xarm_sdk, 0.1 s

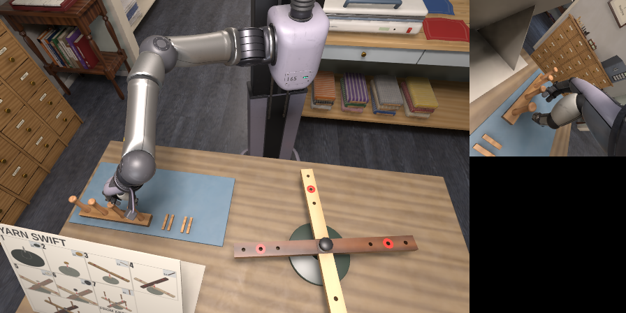R 459 -542 149, 0 0 -100, -29 -96 0, 33, tips 13 16 104, 20 62 105, 5 62 105, -9 34 56. Base. Camera 771 -258 756, -56 3 -83, 11 99 -5
arm.set_servo_cartesian([459.2, -542.0, 148.6, 180.0, -0.1, -16.8])
arm.set_gripper_position(349)
arm.move_thumb(12.7, 16.5, 104.4)
arm.move_index(19.8, 62.1, 105.3)
arm.move_middle(5.2, 62.3, 105.5)
arm.move_ring(-8.6, 34.0, 56.0)
base.move(0.0, 0.0, 0.0)

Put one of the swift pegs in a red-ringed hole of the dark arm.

arm.set_servo_cartesian([460.6, -542.5, 140.6, 180.0, -0.1, -16.8])
arm.move_thumb(12.8, 16.2, 104.9)
arm.move_index(19.0, 62.2, 105.4)
arm.move_middle(5.1, 62.2, 105.7)
arm.move_ring(-8.6, 34.0, 56.2)
base.move(-0.1, -0.1, 0.0)
